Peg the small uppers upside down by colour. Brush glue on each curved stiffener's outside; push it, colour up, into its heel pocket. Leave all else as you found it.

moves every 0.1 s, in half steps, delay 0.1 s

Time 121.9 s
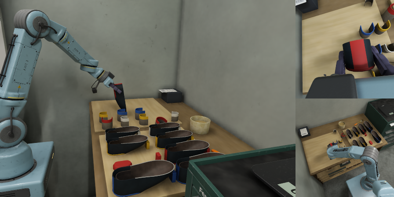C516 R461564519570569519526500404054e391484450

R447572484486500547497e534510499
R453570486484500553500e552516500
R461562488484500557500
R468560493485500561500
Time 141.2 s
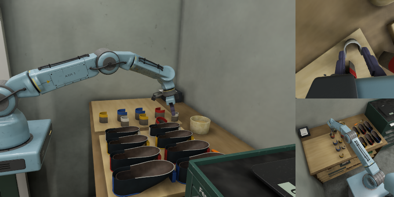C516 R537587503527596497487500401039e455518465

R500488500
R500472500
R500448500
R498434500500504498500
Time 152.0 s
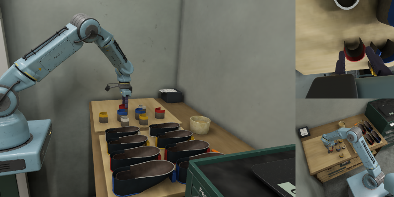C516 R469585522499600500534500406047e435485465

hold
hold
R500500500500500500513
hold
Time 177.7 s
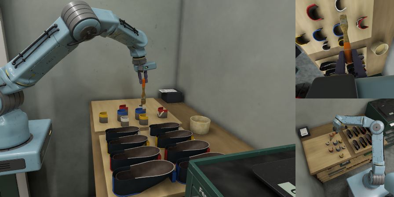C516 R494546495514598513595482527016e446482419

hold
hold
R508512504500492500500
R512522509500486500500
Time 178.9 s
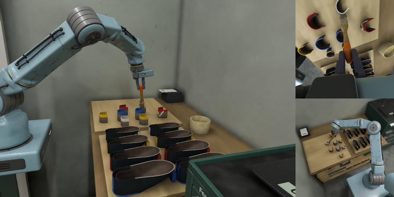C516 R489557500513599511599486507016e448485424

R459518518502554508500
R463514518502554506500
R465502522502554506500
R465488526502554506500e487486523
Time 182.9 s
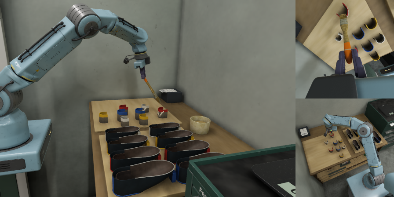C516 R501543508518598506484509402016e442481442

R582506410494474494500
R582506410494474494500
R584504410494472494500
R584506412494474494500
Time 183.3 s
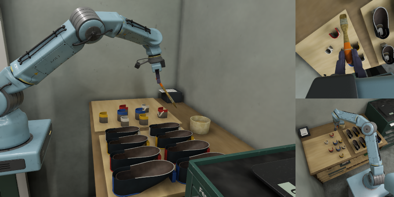C516 R520544488522598505505504400016e448486432

R580508414494474494500
R575514421496476494500e531538465
R567522431496480494500e529542469
R552538456496486496500
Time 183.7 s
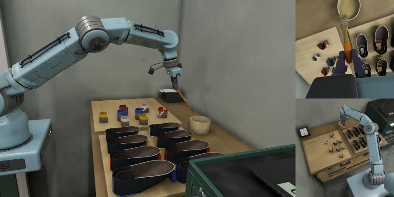C516 R536548470525597506522500403016e454494425

R535552478498492496500
R520548495
R512536499
R508528504
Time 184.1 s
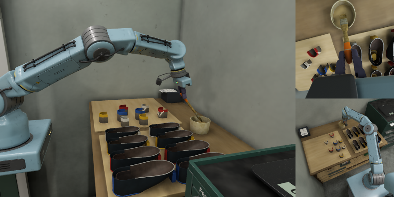C516 R541557467526596506526499403016e457500424

R506524504
R504514502
R502506502
R500502500
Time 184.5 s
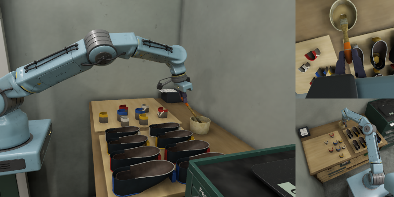C516 R543561468526596506526499403016e459503425

hold
R498492498
R496484498
R492476498
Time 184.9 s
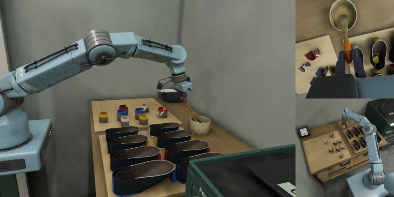C516 R542559468526596506526499403016e458502425

R492474498
R492474498
R490474500
R476464507500508502500
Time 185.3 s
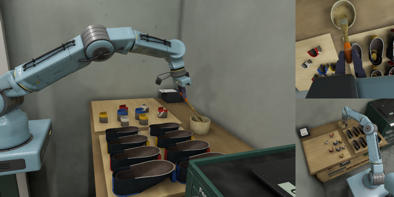C516 R540554468526596506526499403016e456498424

R459456518502518504500
R434458537504530504500e466450501
R414470552506540506500
R403480562508550508500
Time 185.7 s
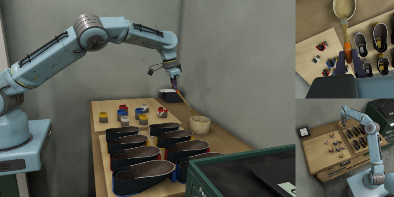C516 R527545475524597503504502400016e449487425

R399488566508554508500
R397494569510558506500
R395494569510560506500
R395492567510562506500e457462528
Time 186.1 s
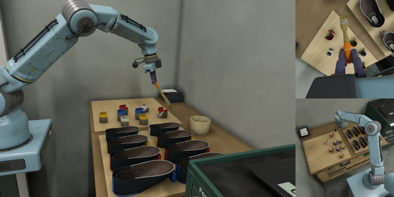C516 R507544488521598502467508406016e441479430

R399494564512562505500
R406500558512558503500
R418506550510550502500
R441512535506536502500
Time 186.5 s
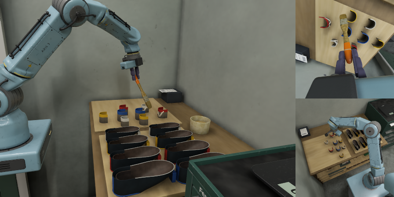C516 R486543502518598501430514430016e432471436

R465512520504524502500
R486508509
R496502502502502500500
R500500500
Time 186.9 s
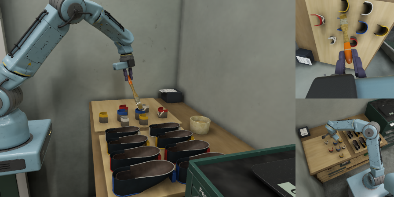C516 R479545506517599501420515442016e428469440

hold
hold
hold
R498510498
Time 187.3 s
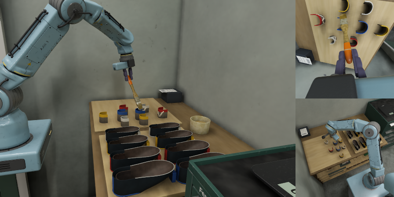C516 R479545506517598502420515442016e428468439

R494522496500498500500
R500530494
R506530490
R509524488
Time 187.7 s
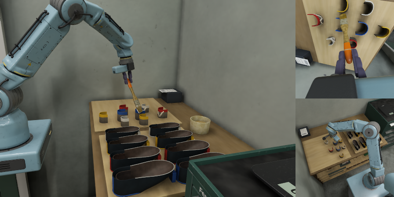C516 R479550505517598502421515441016e429469439

R507514486500496500500
R493516478496476502500e509502478
R481520471494456504500
R478520465494450504500
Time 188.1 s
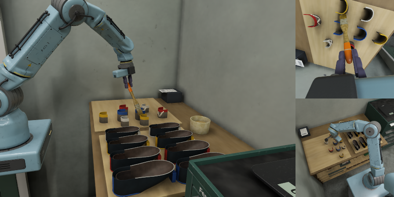C516 R478555500515599503432513428016e431470435

R480520463494448504500
R482522461494446504500
R486518461492448502500e506502464
R490504460492448502500
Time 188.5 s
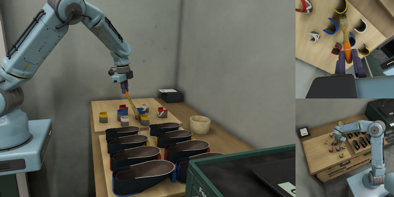C516 R474559492512599504461508408016e432469429

R494488460492448502500
R496480458492448500500
R498478458492446500500
R502480458494446500500e490496458
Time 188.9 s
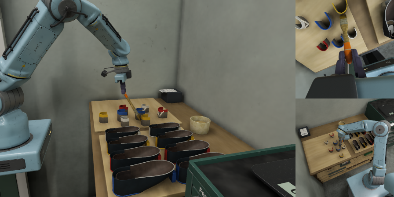C516 R473556483511599503500503400016e430468421

R506482460494446500500e494500458
R512498461492448498500e503506466
R516514463492446498500
R521522465494446498500
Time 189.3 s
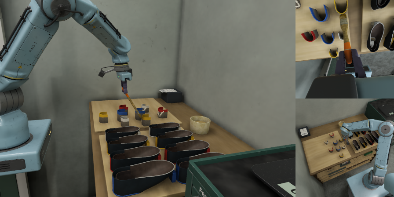C516 R475554475511599501540497408016e429468412

R523522465494446496500
R525522467494448496500
R529520469496448496500
R531504473496446496500e513518467
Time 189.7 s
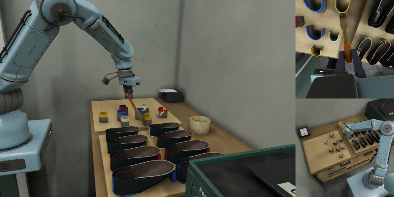C516 R481560466513599502576491436016e433472405

R531486475496446494500e507514468
R533480477496448494500
R535480480496448494500
R539480484498446494500
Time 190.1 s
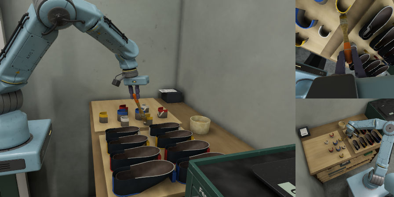C516 R488556461516599505595486471016e434475399

R537480486498450494500
R522488493498470496500
R506494502
R500486498
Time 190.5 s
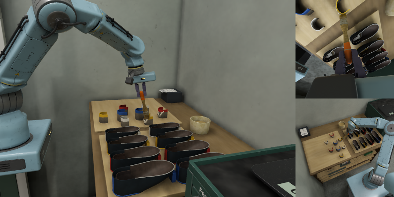C516 R493553459518598507598483494016e435477396

R499474488e489494488
R497464484
R499464484
R500478490
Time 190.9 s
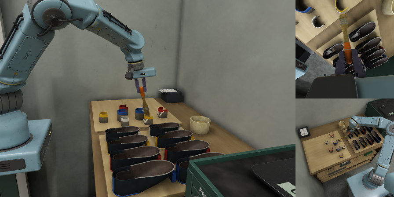C516 R493546456518598507598482494016e432474394

hold
R500500500
hold
hold
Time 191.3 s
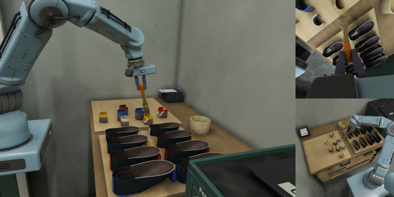C516 R493545456518598507598482494016e431474394

R514494501502510502500
R530488503506524502500
R548488504508540502500
R562492507508554502500
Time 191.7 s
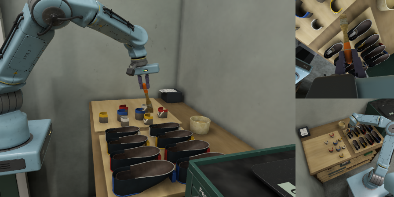C516 R499543456518598508596484476016e434475397

R571500513510558502500
R575504515512560501500e544534534
R575506517512560499500e546538538
R577506521510562500500e544538546
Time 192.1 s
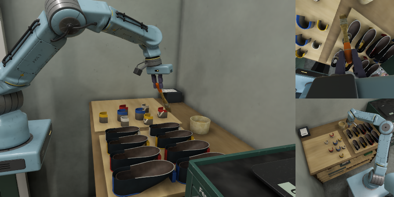C516 R513544459519598508579490440016e440480402

R579506525510560498500
R581508527512558495500
R577516527512554495500
R569526525510546496500
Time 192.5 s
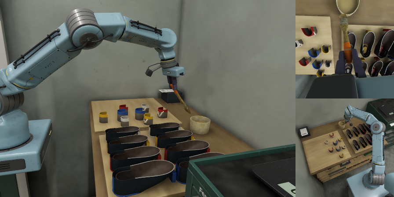C516 R530546464523597507545495411016e450488414

R553542520506530498500
R537550512502516498500
R522546505
R510534504500502500500
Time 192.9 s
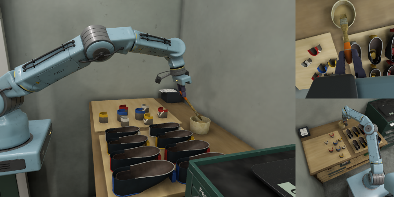C516 R541556468526597505526498403016e458501424

R506524502
R506522502
R504514500
R502506500
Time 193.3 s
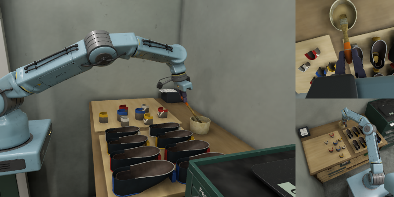C516 R543561468525597505526498403016e459503425

R500502500
hold
R498492500
R496484500e496494494
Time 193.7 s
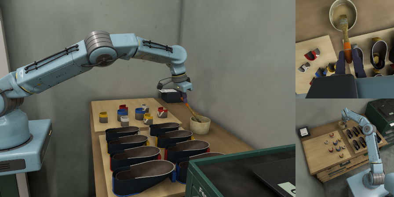C516 R543560468526597505526498403016e459503425

R494478498e496492492
R492474496
R492474498
R490474498500498500500
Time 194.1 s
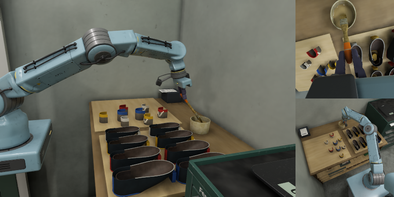C516 R541555468526596505526498403016e458500423

R478468497498492500500
R460458494496482500500
R436460495494468502500
R418470496492456504500
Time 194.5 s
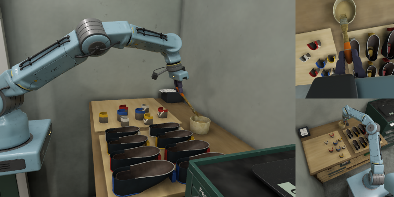C516 R534548467525597506535496407016e454495421

R408480496490446502500e456446448
R400488498488440503500e454452450
R402492500488438503500e454456458
R402494504488438503500e456460466
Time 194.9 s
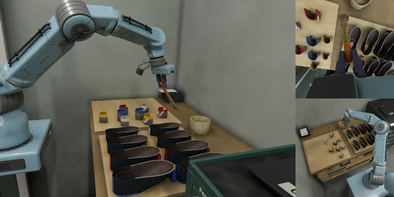C516 R514544466521597507570490429016e444482410

R406496508488438501500e459464472
R408496512488440499500e461468478
R417498514490444498500
R426502511492450498500
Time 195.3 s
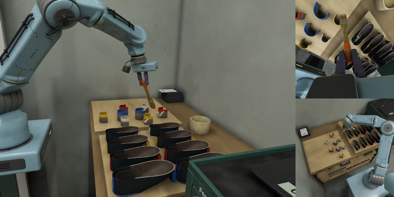C516 R493543469519598507594484469016e435474404

R446506510494462500500
R466506507496476500500
R486504505
R496500502500498500500
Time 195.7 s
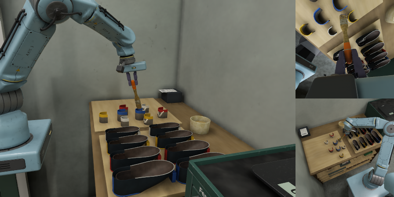C516 R483544471518598508598483495016e430471402

hold
R500500500
hold
hold
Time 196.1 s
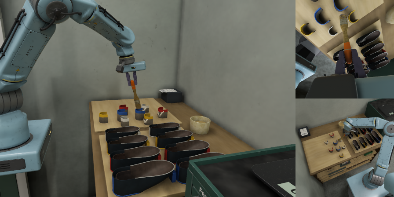C516 R483544471517598508598483495016e430471402

R504510506
R507520512500498500500
R505530514
R503530514
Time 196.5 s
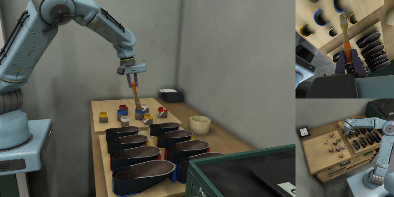C516 R483548473517598508598483496016e433472404

R501522516
R499516516500504500500
R483516517500522502500e505502518
R467522519502544504500e499496524
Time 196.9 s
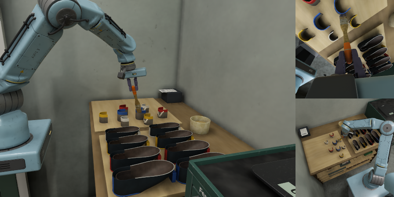C516 R482552476517598507598484489016e435474407

R461524524504552504500
R465524528504552506500
R469524531504554506500
R471522533504554504500
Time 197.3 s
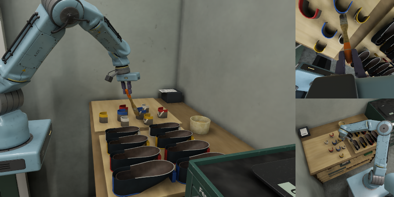C516 R475557482515599504589488455016e435473412

R471502535504552504500e499496534
R476482537506552504500
R480474539506554504500
R484474541506554504500
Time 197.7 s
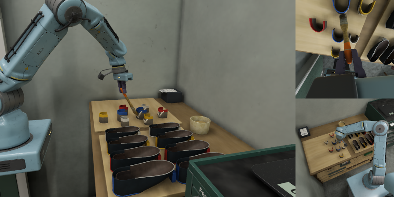C516 R469557490513599502564494423016e434471420

R488472543506552504500
R492476542506552504500
R496494544508552502500e503506534
R500516544508552500500e514514535
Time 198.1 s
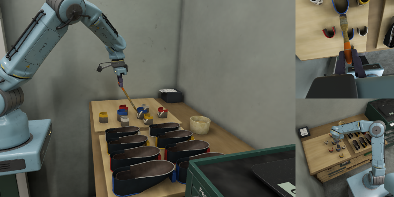C516 R467552500511599502524500403016e432470430

R506526544508554500500
R508526546508554500500
R512526542508552500500
R514522539508554500500
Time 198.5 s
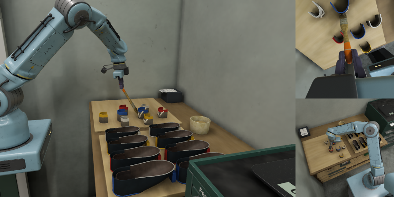C516 R468557509511599503488505401016e434472437

R518502539506554498500
R522482539506554496500e499508534
R524474535508552496500
R527474531508552498500
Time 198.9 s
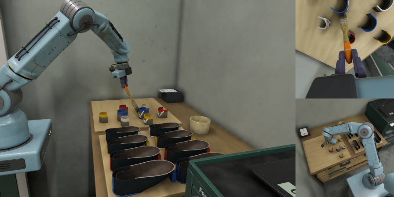C516 R472556517514599503449510414016e435475445

R529472531506552496500
R529474529506548496500
R519484515504530498500
R508492504
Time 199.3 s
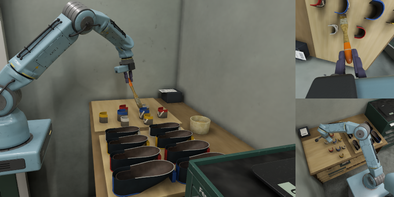C516 R478551523517599502422515439016e434477452

R498486502
R492474508
R489464513
R491464514
